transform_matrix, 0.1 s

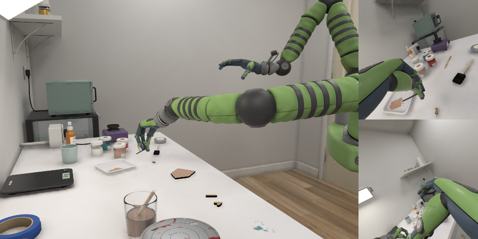R 586 -85 378, 52 80 -30, 84 -41 36, 118, tips 15 -28 141, 23 110 144, 6 110 144. L 866 222 70, 27 -14 -95, -96 6 -28, 0, tips 15 -35 146, 23 -50 144, 7 -51 144. Camera 258 1266 400, 40 -90 -17, -92 -40 -1
right matrix: -0.160 0.837 0.523 0.586 0.440 -0.414 0.797 -0.085 0.884 0.358 -0.303 0.378; gripper: 0.118; thumb: 0.015 -0.028 0.141; index: 0.023 0.110 0.144; middle: 0.006 0.110 0.144
left matrix: -0.096 -0.957 0.274 0.866 -0.989 0.060 -0.138 0.222 0.116 -0.284 -0.952 0.070; gripper: 0.000; thumb: 0.015 -0.035 0.146; index: 0.023 -0.050 0.144; middle: 0.007 -0.051 0.144

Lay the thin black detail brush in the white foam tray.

right matrix: -0.161 0.837 0.523 0.586 0.440 -0.414 0.797 -0.085 0.884 0.358 -0.302 0.378
left matrix: 0.112 -0.969 0.219 0.922 -0.989 -0.130 -0.073 0.268 0.099 -0.208 -0.973 0.068; thumb: 0.016 -0.044 0.145; index: 0.021 -0.044 0.141; middle: 0.006 -0.047 0.142
